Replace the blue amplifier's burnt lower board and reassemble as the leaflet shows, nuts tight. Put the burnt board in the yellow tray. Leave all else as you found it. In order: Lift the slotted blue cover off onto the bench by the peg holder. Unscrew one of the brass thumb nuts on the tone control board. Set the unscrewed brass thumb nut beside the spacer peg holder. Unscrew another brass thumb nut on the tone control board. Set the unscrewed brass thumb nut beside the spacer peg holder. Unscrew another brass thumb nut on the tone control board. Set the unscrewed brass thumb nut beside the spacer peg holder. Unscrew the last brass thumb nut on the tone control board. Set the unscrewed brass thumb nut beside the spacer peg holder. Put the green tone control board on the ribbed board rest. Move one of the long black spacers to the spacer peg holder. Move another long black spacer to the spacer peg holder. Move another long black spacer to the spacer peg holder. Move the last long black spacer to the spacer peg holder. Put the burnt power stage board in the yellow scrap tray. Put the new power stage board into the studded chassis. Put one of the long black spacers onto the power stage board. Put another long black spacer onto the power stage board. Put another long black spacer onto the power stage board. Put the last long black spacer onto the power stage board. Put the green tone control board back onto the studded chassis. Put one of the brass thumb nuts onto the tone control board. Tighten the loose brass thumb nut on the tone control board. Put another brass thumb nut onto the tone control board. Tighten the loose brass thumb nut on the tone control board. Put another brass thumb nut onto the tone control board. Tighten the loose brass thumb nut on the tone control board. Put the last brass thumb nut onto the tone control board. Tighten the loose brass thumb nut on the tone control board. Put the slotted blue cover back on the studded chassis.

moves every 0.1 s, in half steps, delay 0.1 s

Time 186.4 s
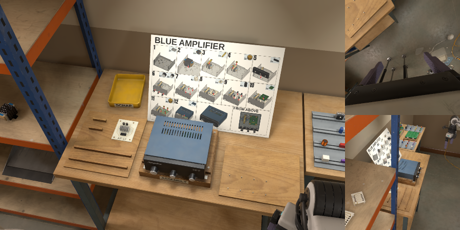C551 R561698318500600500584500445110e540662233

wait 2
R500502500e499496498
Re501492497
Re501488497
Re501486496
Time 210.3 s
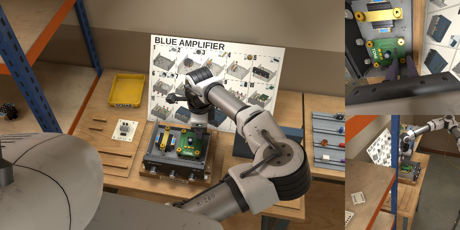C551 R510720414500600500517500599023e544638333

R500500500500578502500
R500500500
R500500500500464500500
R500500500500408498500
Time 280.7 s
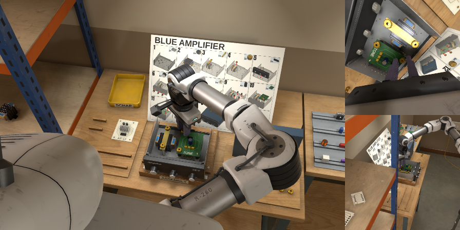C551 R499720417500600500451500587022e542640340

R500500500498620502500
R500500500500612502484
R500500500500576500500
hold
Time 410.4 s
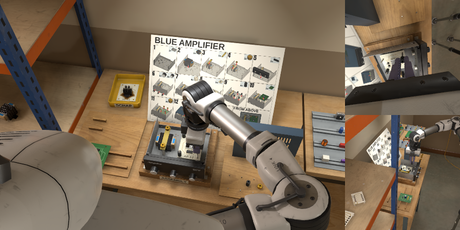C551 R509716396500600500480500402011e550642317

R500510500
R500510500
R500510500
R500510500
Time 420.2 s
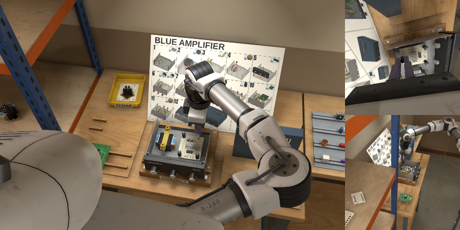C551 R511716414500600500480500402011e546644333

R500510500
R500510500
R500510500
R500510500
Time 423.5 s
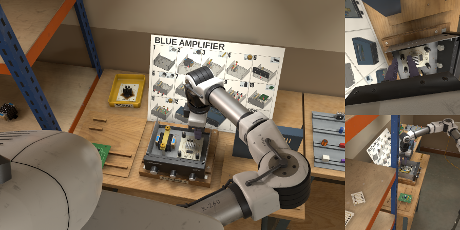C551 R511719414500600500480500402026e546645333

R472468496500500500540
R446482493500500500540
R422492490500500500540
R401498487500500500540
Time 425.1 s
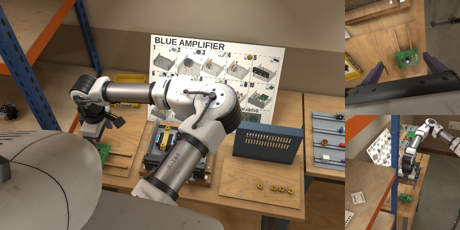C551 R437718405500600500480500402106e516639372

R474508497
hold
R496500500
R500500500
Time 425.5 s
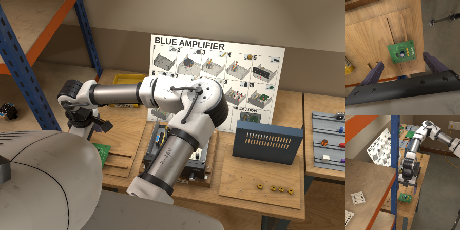C551 R428720404500600500480500402106e511641376

R500500500
R500506500500500500494
R500522502
R498540502
R498550502
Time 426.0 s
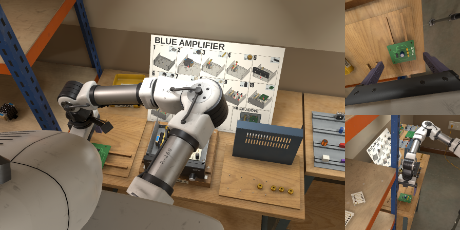C551 R427721404500600500480500402106e510642376

R498550502
R500540500
R500526500
R500514500
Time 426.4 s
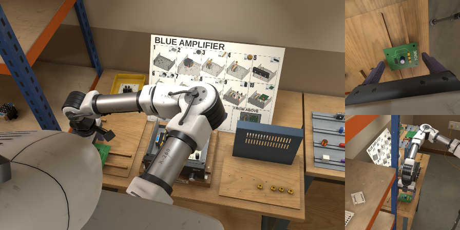C551 R427733404500600500480500402100e509647378

R500508500
hold
hold
R500500500500500500483
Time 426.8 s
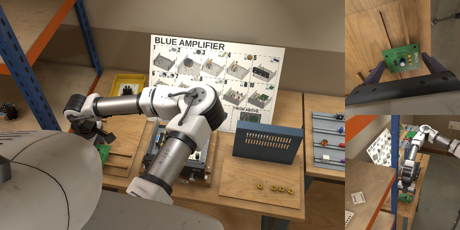C551 R427735404500600500480500402100e509648378

hold
hold
hold
hold
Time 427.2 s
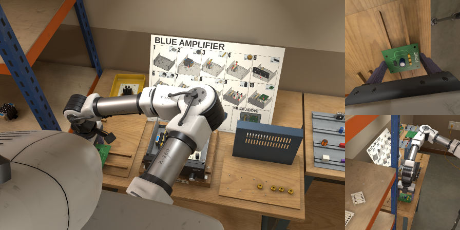C551 R427735404500600500480500402087e509648378

hold
R500488500
R502474500
R506460500
R514448501
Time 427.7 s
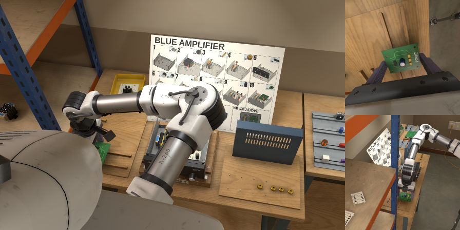C551 R428731404500600500480500402087e509647378

R536446502
R560450505
R584454509
R600454509
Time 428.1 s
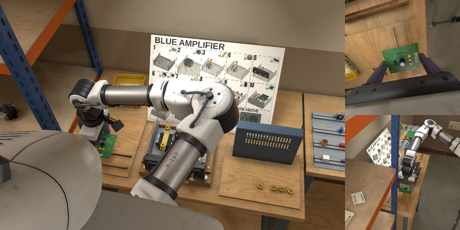C551 R435721405500600501480500402087e516640372

R608456508
R612462508
R614476508
R616490506
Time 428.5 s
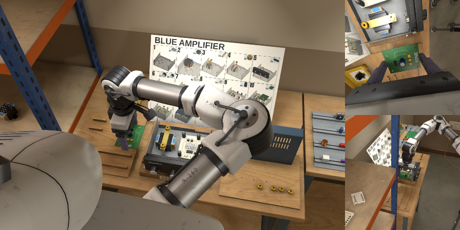C551 R461711407500600500480500402087e531636356

R618498506
R614498506
R600500503
R580500502
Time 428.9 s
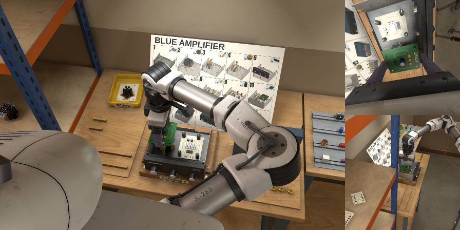C551 R483710408499600500480500402087e541637340

R554500503
R532500502
R514500501
hold
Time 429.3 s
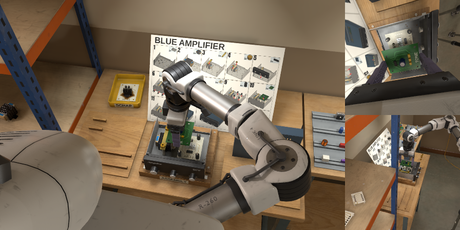C551 R496710408500600500480500402087e544638333

hold
R512510499
R524522495
R530530494
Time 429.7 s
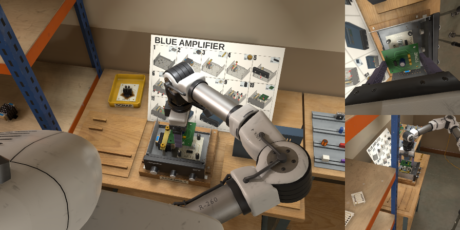C551 R498712408500600500480500402087e545638332

R532532494
R522532497
R510530499
R504518500
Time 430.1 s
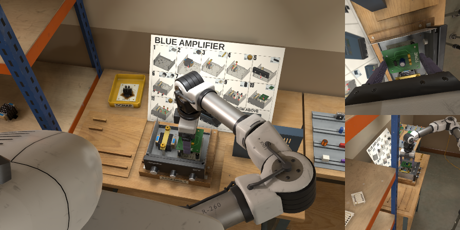C551 R504719406500600500480500402087e547642329

hold
hold
hold
R498500500
R498504500
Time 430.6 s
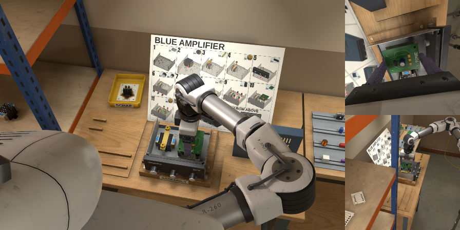C551 R504720407500600500480500402087e547643329

R500508500500498500500
R500510500
R500510500
R500510500
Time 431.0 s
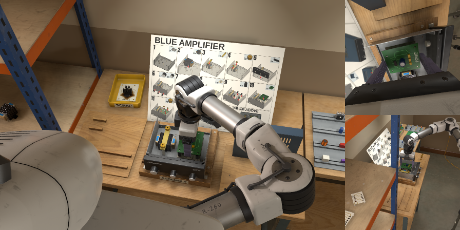C551 R504722406500600500481500402087e547644330

R500510500
R500510500
R500506500
R500500500
hold
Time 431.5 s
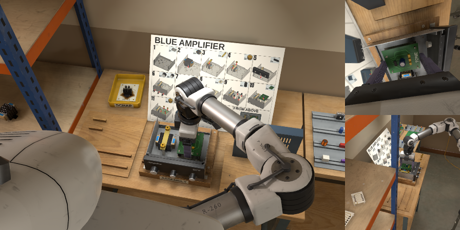C551 R504723406500600500481500402087e547645330

hold
hold
hold
hold
R500500500500500500511
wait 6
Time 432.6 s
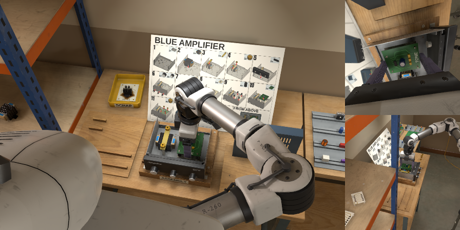C551 R504723406500600500481500402087e547645330

hold
R500496500
R500486500
R500474500
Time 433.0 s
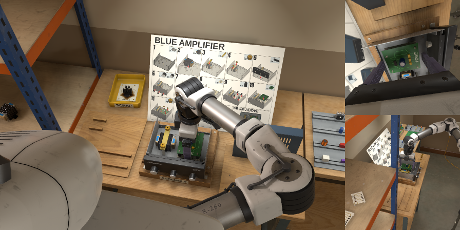C551 R504723406500600500481500402098e547645330

R500462500
R504456496
R513460491
R527470479500500500460
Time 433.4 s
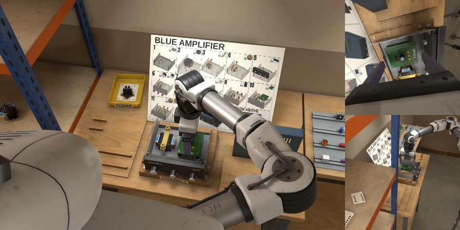C551 R504717406500600500481500402098e547641328

R548484461500500500460
R569494444500500500460
R586502433
R594512433500500500460
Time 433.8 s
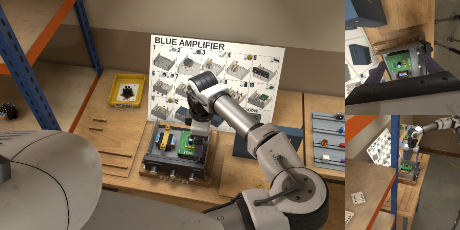C551 R514711398500600500481500402087e549639316

R597528439498500500460
R601540447498500500468
R601548451
R592546457
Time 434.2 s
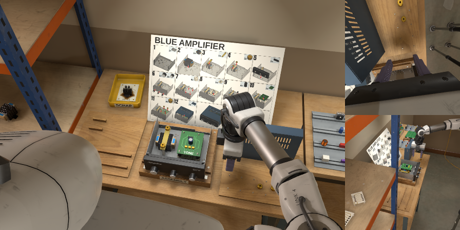C551 R535717385499600500481500402048e551643297

R578540462500502498500
R562530471
R539518482
R521510489
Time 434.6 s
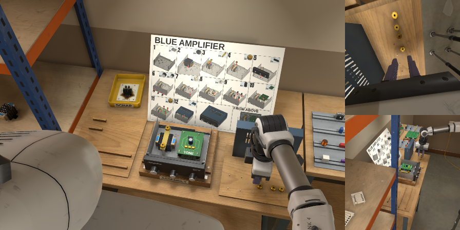C551 R552725376500600500480500402026e551648288

R508504496
hold
hold
R500500500
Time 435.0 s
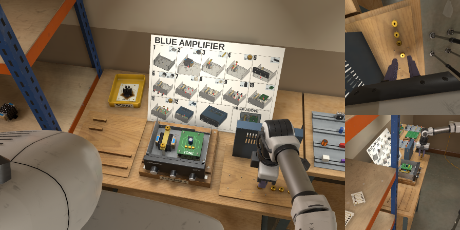C551 R555727375500600500480500402026e551649287

R500508500
R498524500
R498534500
R500534500
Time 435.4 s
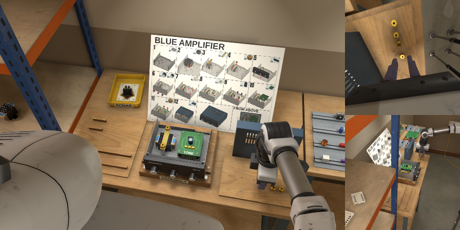C551 R555730375500600500480500402026e551650287

R500526500
R500516500
hold
R500502500
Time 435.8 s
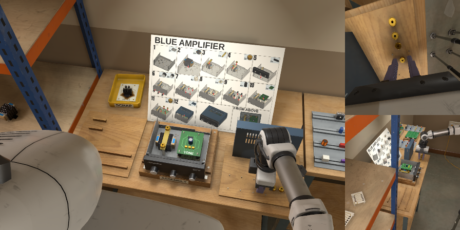C551 R555735375500600500480500402026e552653288

R500500500500500500481
hold
R500500500
hold
hold
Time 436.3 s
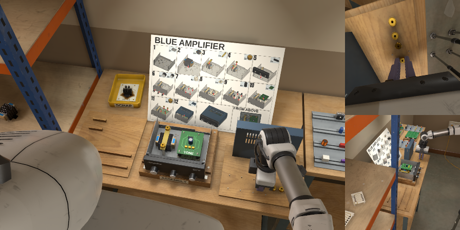C551 R555735375500600500480500402013e552653288

hold
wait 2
R500490500
R500476500
R500454500500498500500
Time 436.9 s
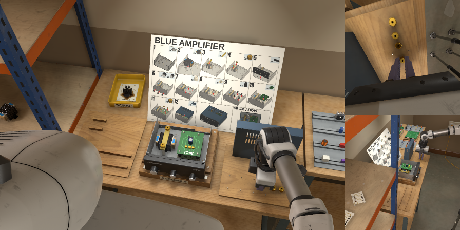C551 R555734375500600500480500402013e552652288

R496440502500496500500
R484438505500486500500
R465444510500470500500
R437456519500444500500
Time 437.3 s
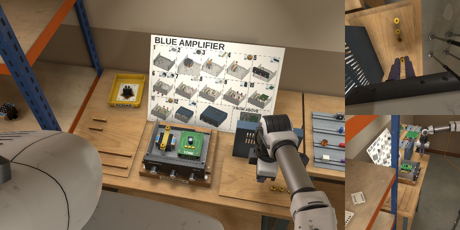C551 R553721375500600500488500401013e551646287

R412466527500422500500
R396470532498408500500
R388472538498400500500
R386478542500396500500
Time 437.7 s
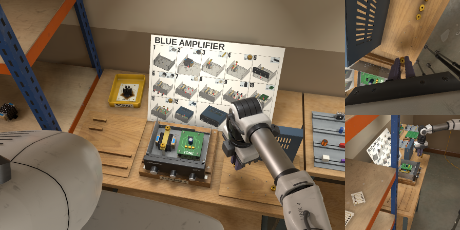C551 R536714381501600500538500408013e551643293

R385486546500396502500
R387494550500396502500
R393500552500400500500
R411508545500412500500
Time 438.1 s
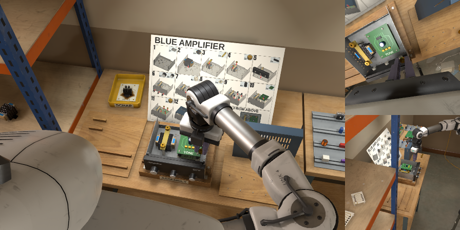C551 R511711391500600500592500462013e551644311

R434516532500426500500
R461526518500440502500
R481532509502454502500
R494524504502474500500
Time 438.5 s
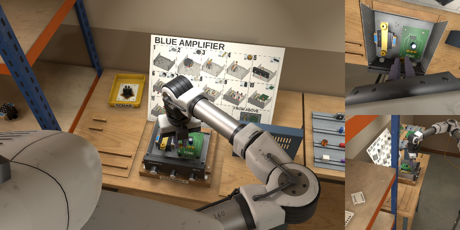C551 R496714398500600499598500519013e549647326

hold
hold
hold
R500502500
R498504500
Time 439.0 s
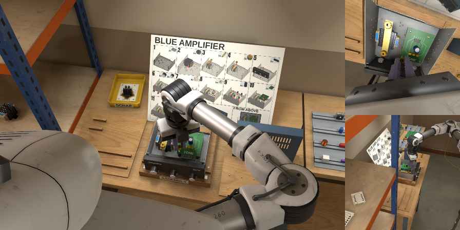C551 R495717399500600500595500530013e549650327

R498506500
R500508500
R500508500
R500508500
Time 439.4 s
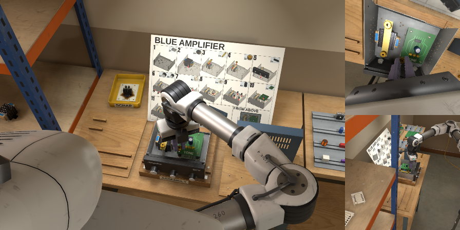C551 R495718399500600500595500530013e549650327

R500508500
R500508500
R500500500
hold
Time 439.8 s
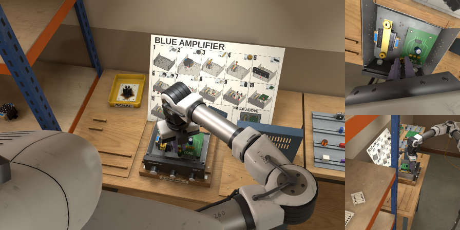C551 R495720399500600500595500530013e549651327

hold
hold
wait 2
R500500500500550500500
R500500500500600500500
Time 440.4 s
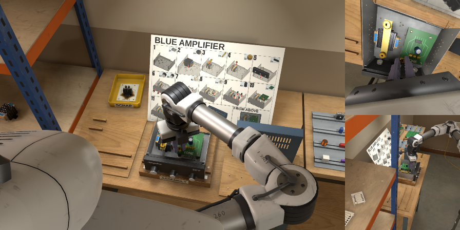C551 R495720399500600500597500526013e549651327

R500500500500616500500
R500500500500618502500
R500500500500618502500
R500500500500618502500
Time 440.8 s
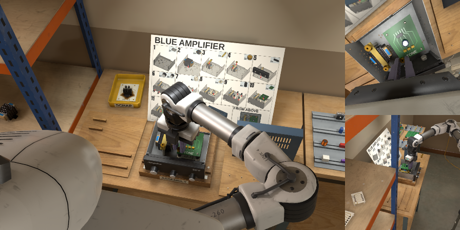C551 R495720399500600500582500442013e549648327

R500500500500618502500
R500500500500620500500
R500500502500620500500
R500500502500618502500
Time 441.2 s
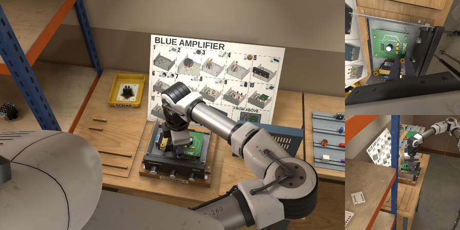C551 R495720399500600500506500400013e548645328

R500500502500618502500
R500500502500618500500
R500500502500620500500
R498500502500620500500
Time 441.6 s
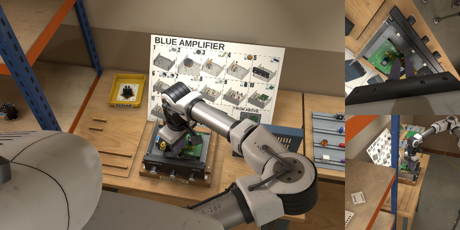C551 R495720399500600500426500433013e547641328

R500500500500618500500
R500500500500618502500
R500500502500620502500e494484502
R500500502500620500500
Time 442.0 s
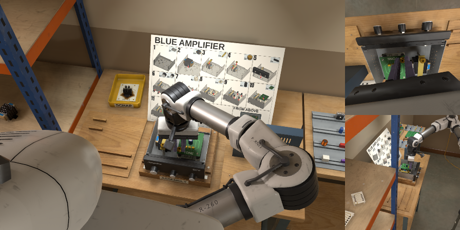C551 R495720399500600500401500516013e546636328

R500500502500618500500e500502502
R500500500500618500500e504514500
R500500500500620502500
R500500500500620502500
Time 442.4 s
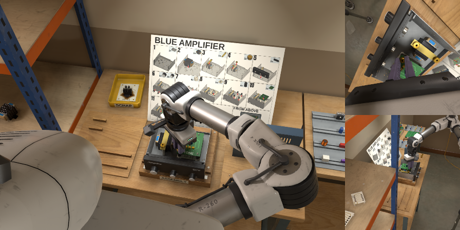C551 R495720399500600500441500581013e545636328

R500500500498618500500e504510500
R500500500498612500510e506520500
R500500500500578500500
hold
